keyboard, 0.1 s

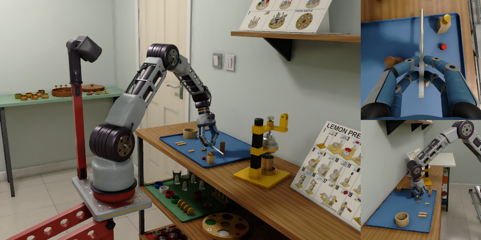R 154 569 1652, 19 91 -36, -90 2 -43, 4, tips 18 -8 147, 18 12 146, -18 10 146, -18 -10 146. Base. Camera 1449, 0 26 96, 100 -1 0

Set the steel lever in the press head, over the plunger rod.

> d8 r12 s6 i2 e6 x4
